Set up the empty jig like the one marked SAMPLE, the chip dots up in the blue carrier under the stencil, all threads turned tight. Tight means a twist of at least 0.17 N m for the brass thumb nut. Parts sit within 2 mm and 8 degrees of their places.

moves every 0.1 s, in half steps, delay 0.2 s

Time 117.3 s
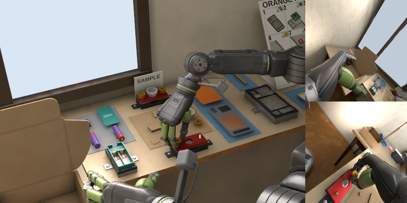C533 R507709522499600498423498436018t515529624i523561624m506562625r490540560l479540554e598668549 L478650420489539592599510508096t515512623i521394624m504394625r487393622l472396602e511705351

R503498501498580501500e506444500
R503498501498582501500
R503498501500584500500m499491496r499501499l500501499
R503498501500590500500
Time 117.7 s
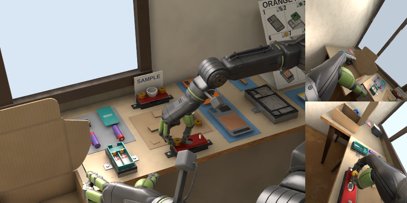C533 R507709522499600498400499491017t515529624i523561625m506562625r490541557l479541552e604659552 L478650420489539592599510508096t515512623i521394624m504394625r487393622l472396602e511705351

R503498501499596498500e445482470
R503498501499604498500t502515496i499493498r500502499e431482458
R503498501500610500500
R503498501500612500500e418496439
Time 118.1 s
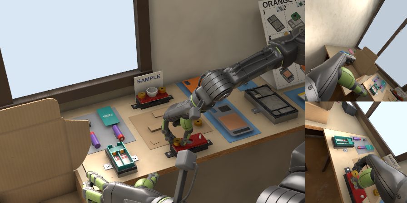C533 R507710522499600497415500553017t515530624i523562625m505562625r490541556l478542551e597653548 L478650420489539592599510508096t515512623i521394624m504394625r487393622l472396602e511705351

R503498501499604498500t501510497i499495499m500495498
R504498501499584498500t500502500i500499500m500499500r500499500
R504498501499558498500t500499500i500502500m500502500
R504498501500530500500t500497500i500504500m500504500
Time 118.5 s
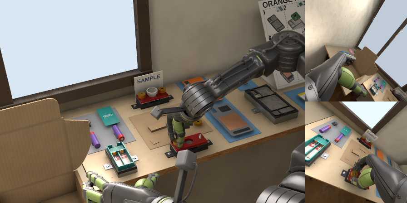C533 R507710522498600498478502598017t516530624i524562625m505562624r490543556l478542551e581652536 L478650420489539592599510508096t515512623i521394624m504394625r487393622l472396602e511705351

Rt500496500i500504500m500505500
Rm500503500
Rm500502500r500499502l500499502
R500500500500492500500i500501500m500502501r500499506l500499503
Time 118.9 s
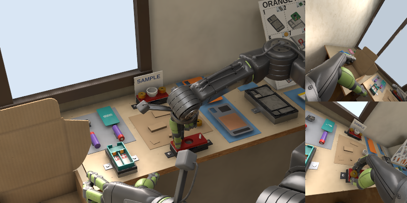C533 R508710522498600498506502600026t515526625i524567625m505566625r490542556l478542551e576654532 L478650420489539591599510508096t515512623i521394624m504394625r487393622l472396602e511705351

R501500502500472500500i500502500m501502501r500499506l501497504e515490514
R501498504500448500500r500499503l501499505
R501496502500420500500r500500502
R502498499500400500500r500500502l500500503e568494555
